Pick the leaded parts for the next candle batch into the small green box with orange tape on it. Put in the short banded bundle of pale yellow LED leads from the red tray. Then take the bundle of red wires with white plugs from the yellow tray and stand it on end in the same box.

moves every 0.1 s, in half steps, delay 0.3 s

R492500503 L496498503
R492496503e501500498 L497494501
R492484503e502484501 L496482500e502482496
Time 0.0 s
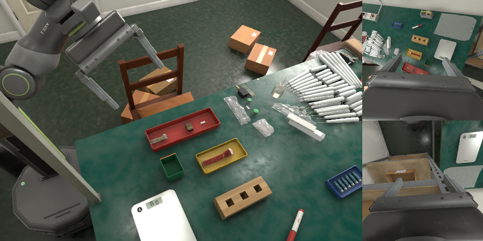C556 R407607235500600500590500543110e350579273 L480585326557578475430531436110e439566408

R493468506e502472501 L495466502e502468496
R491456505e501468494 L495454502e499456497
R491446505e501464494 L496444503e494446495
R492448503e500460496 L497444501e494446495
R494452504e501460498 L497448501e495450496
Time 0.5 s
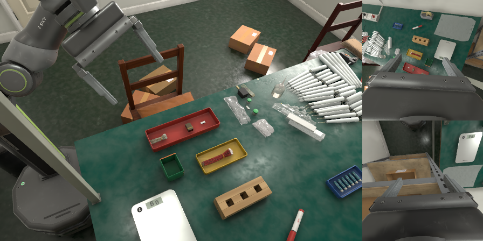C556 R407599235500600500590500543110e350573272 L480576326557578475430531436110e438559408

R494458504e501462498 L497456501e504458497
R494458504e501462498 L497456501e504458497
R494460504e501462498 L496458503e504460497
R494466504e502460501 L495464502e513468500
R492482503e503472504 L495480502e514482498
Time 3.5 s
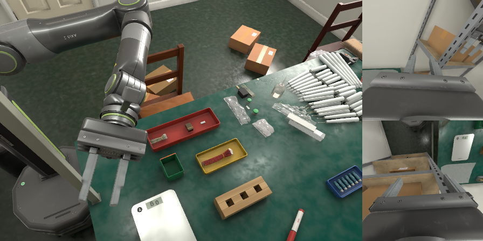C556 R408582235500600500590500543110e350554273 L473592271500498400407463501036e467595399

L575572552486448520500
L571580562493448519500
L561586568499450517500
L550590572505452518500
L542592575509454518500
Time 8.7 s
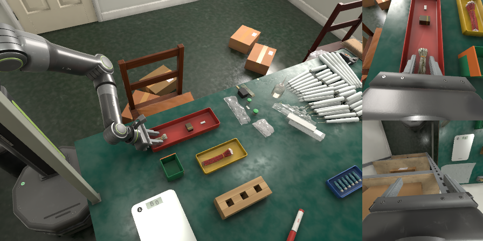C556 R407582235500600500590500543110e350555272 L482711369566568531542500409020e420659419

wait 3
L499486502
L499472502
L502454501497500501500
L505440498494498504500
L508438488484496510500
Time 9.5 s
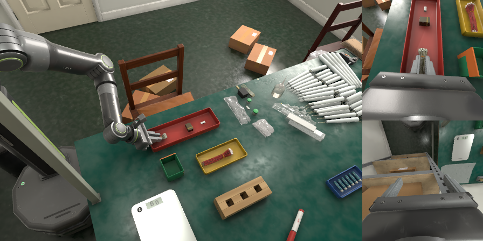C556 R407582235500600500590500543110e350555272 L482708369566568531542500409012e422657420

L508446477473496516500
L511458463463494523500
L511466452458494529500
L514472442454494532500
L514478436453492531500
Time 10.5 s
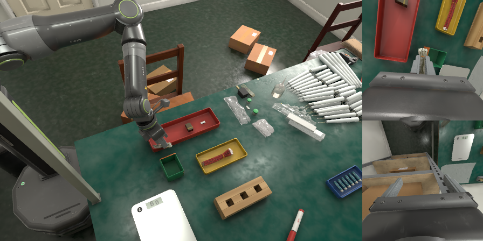C556 R407582235500600500590500543110e350555272 L490689345530594483559468426012e458599416

L512496466480498510500
L503498484
L498496495496500500500
hold
hold
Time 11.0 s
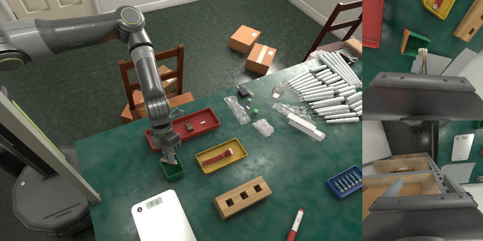C556 R408582235500600500590500543110e350555272 L495688332517591461567460437012e458608415

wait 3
L496498503
hold
hold
L496496503
hold
hold
L496504503
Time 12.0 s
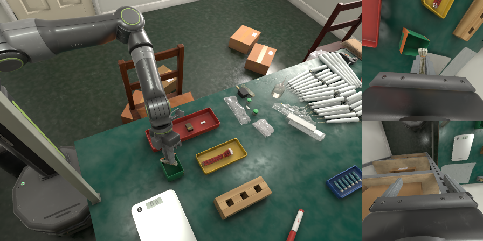C556 R408582235500600500590500543110e350555272 L495688332517590460567460438012e458608415

L499514502
L504530502
L506542501
L506548501500498500500
L504548500
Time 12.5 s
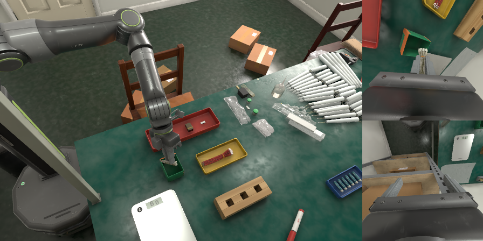C556 R408582235500600500590500543110e350555272 L495690332517590460567460438012e456614415

L502538501
L502528501500500500500
L499516502
L499506502500500500510
L499500502500500500509
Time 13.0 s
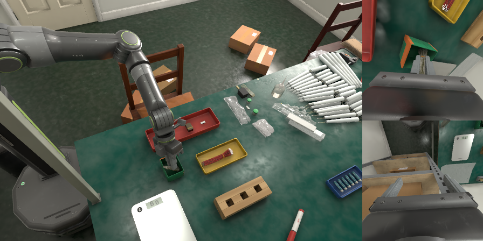C556 R408582235500600500590500543110e350555272 L497703332517590460568460438012e451631413

hold
hold
hold
hold
L497498501
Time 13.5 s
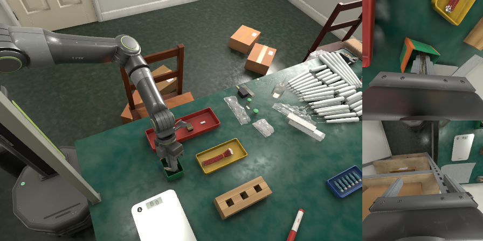C556 R408582235500600500590500543110e350555272 L497705332517590460568460438019e451632413

hold
hold
L495486506
L492474512501500498500
Re499496506 L493456519504502497500
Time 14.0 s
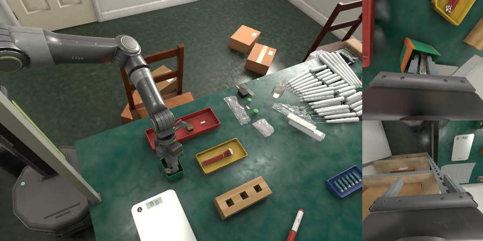C556 R408582235500600500590500543110e350555272 L497705332517590460568460438021e451632413

L495446524507502494500
L509450524519502487500
L526462521530504479519
L543476516539506472500
L554486516546506468500
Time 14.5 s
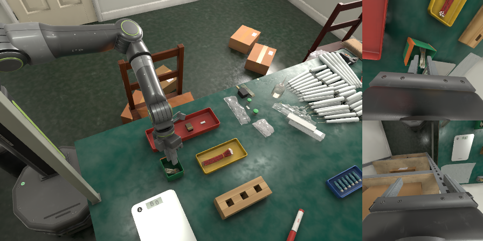C556 R408582236500600500590500543110e350554273 L497695337521592467565462434021e455616416

L562492518546506466500
L569498517546508466500
L576504518546508466500
L580510517546506466500
L581514516546506466500
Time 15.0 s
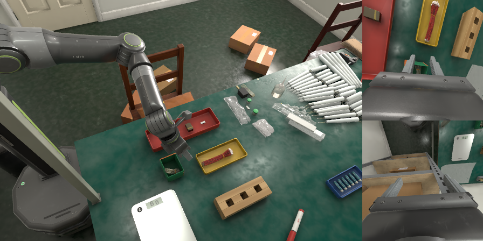C556 R408582235500600500590500543110e350554272 L516691342550586506549478416040e456632405

L576516513543506469500
L556514508532506478500
L532510506521504488500
L514504504510502493500
L504500502
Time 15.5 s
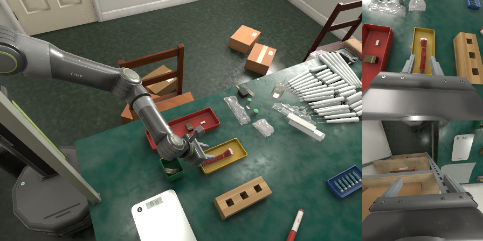C556 R408582235500600500590500543110e350554272 L536695345570565530541498409040e452650387

L500500500501502498500
hold
hold
hold
L498504504500498500500
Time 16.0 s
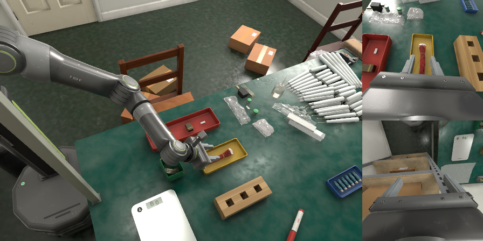C556 R408582235500600500590500543110e350554272 L537696345572562532540500408040e451652384

L502512505
L506526505500498500500
L511538505
L512542503498496499500
L511540505
L508532506
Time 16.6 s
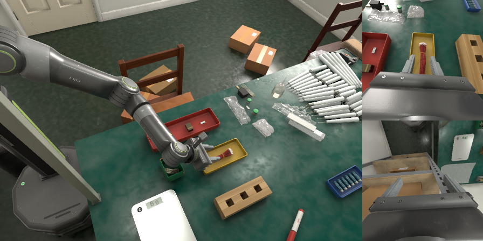C556 R408582235500600500590500543110e350555272 L539701346571562533541500409040e450654381

L504522506
L501510503
L499504502
L499500502
hold
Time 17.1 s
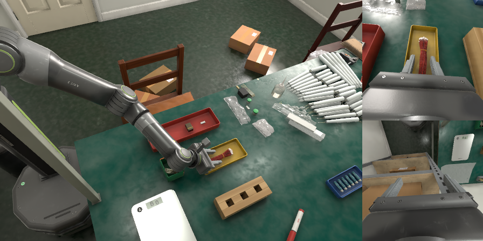C556 R408582235500600500590500543110e350555272 L542710347571562533543500410040e449656375

hold
L497496501500498500460
hold
hold
L496498503
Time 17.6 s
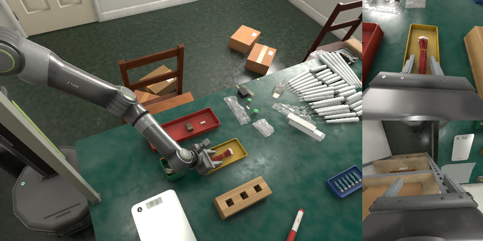C556 R408582235500600500590500543110e350555272 L542711347571562534543500410040e449656374

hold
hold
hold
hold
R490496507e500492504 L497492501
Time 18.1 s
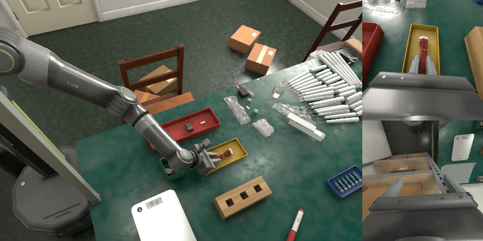C556 R408582235500600500590500543110e350555272 L542711347570562534544500410017e449656374

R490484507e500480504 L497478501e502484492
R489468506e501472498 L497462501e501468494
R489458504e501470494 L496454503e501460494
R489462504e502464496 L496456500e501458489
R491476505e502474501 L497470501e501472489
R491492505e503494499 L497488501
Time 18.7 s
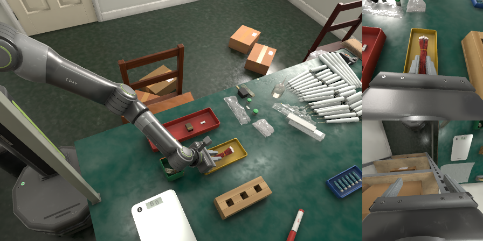C556 R408575235500600500590500543110e350548273 L542704347570562534544500410017e449650375

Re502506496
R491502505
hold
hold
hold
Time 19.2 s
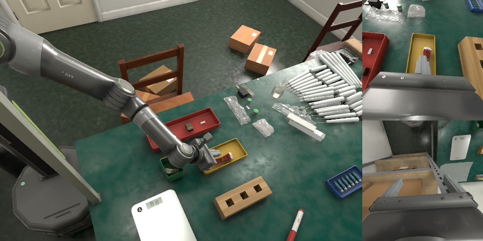C556 R408572235500600500590500543110e350544273 L542701347570562534544500410000e449646374

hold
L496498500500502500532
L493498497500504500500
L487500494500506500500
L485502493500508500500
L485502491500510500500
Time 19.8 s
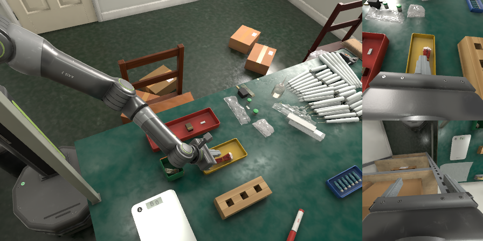C556 R408572235500600500590500543110e350544273 L542701346571562533542500409003e449646375

L484502488500510500500
L485504489500510500500
L487508490500510500500
Re501498503 L492518494500508500500
L496526498
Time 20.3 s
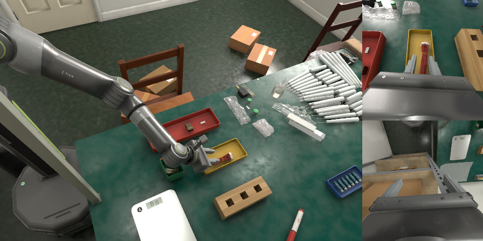C556 R408572235500600500590500543110e350544272 L538703344573563527534500406032e447648378

L499526502
L501522503
L500514500
L497506501
hold
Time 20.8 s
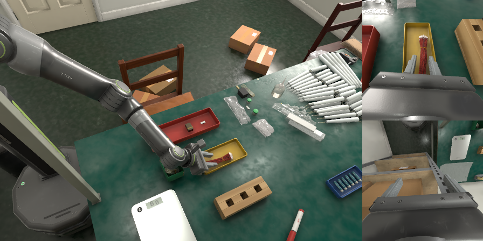C556 R408572235500600500590500543110e350543273 L538710343574563524531500405032e445650375

hold
L499496502500500500468
hold
L497496501
hold
hold
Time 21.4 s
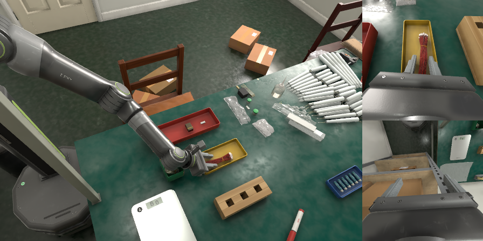C556 R408572235500600500590500543110e350543273 L538711343574563524531500405032e445650374

hold
hold
hold
hold
hold
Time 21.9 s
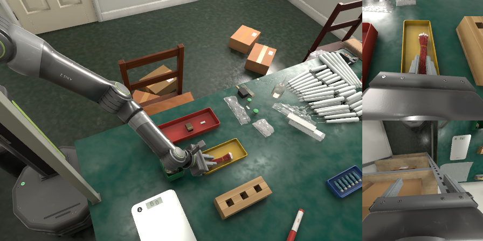C556 R408572235500600500590500543110e350543273 L538711343574563524531500405017e445650375

L499484502
L501468503498500499500
L499452502490498498500
L497440501480492495500
L489440499465486495500
L482446496452482493500
L478452496447480495500
L476456495444478496500
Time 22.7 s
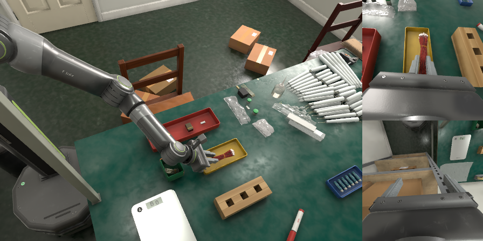C556 R408572235500600500590500543110e350543273 L538700343575563520535489407017e447646385

L473460496443476500500
L469462495444476502500
L468462494445474505500
L467466496446474508500
L464468497446474512500
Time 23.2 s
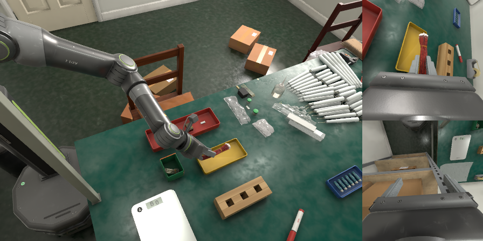C556 R408572235500600500590500543110e350543273 L532688342574567502551445434017e450635401

L460470495445474514500
L458474496446472517500
L458476496450470518500
L456478495450470521500
L453482496451470524500
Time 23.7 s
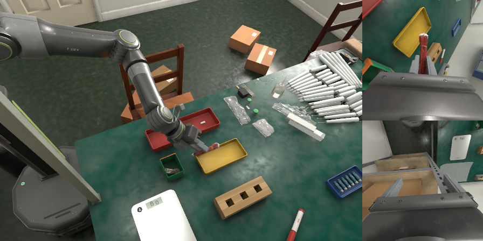C556 R408572235500600500590500543110e350543273 L521680340568571482571430489017e452620413

L451484497454470527500
L448486498455470530500
L446488497457468531500
L444492498459468532500
L444494498462468533500
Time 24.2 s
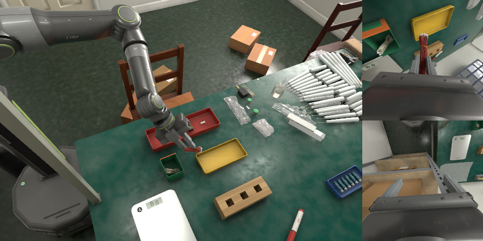C556 R408572235500600500590500543110e350543273 L510676339559575469580451534017e454602419

L445496499467470533500
L461496499476478524500
L473496501484486515500
L486496502492492507500
hold
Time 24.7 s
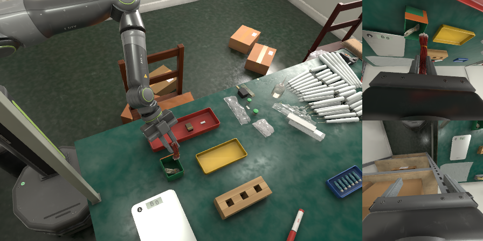C556 R407572235500600500590500543110e350543273 L495675337546577457573495568017e456589419

hold
L496494503500500500500
hold
L496500505
L496510505
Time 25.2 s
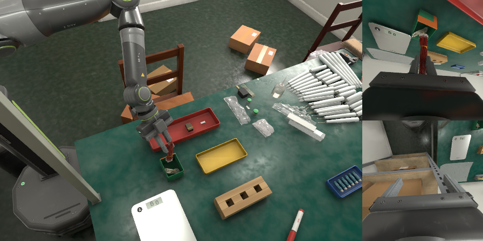C556 R408572235500600500590500543110e350543273 L494675337545578456570500571017e456588419

L498524504
L498540504
L497552505500498500500
L496554505
L495546502
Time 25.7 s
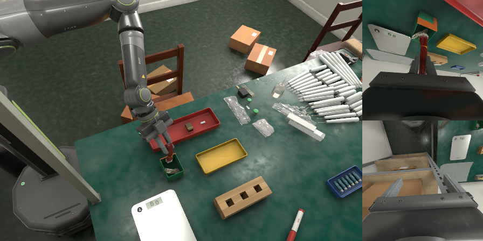C556 R408572235500600500590500543110e350543273 L494679337545578456570500571017e452601423

L497534501
L497522501
L497510501
L496504503
hold
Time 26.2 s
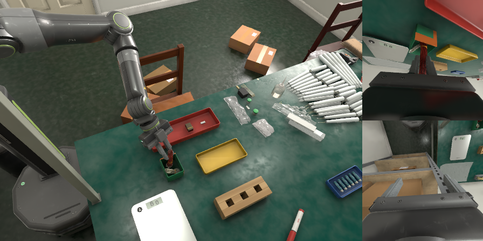C556 R408572235500600500590500543110e350543273 L494692338545578456570500572017e443620424

hold
hold
L497498501499500502528
hold
hold
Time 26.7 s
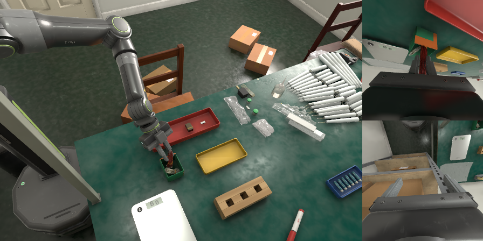C556 R407572235500600500590500543110e350543273 L494693338545578456570500572017e443621424

hold
L497498501
hold
L493494506
L489490510
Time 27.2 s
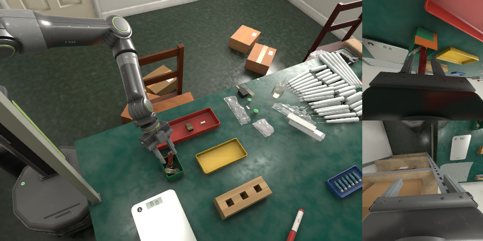C556 R408572235500600500590500543110e350543273 L494694338545578456570501572045e443621424

L476482522
L463472538501500498500
L449466549
L442464554
L447468548
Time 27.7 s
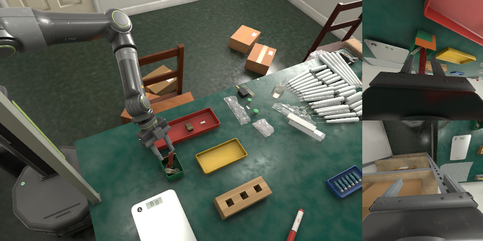C556 R408572235500600500590500543110e350543273 L489690343545578456570500572045e444612428

L460476534499500502500
L477486520
hold
L496496503
hold
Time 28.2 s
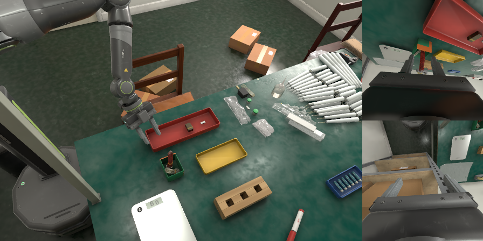C556 R407572235500600500590500543110e350544273 L478684353545578456570500571045e447589429

hold
hold
hold
hold
hold
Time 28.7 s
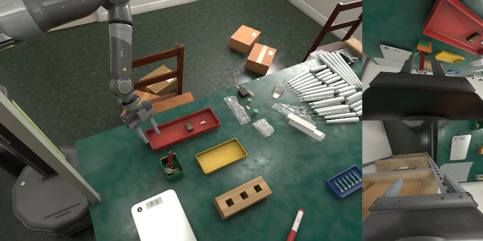C556 R407572235500600500590500543110e350543273 L478684353545578456570500572045e448589429

hold
hold
hold
hold
hold
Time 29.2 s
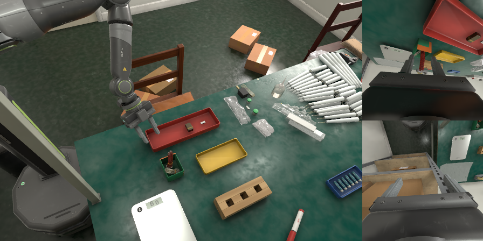C556 R408572235500600500590500543110e350543273 L478684353545578456570500572045e448589429

done
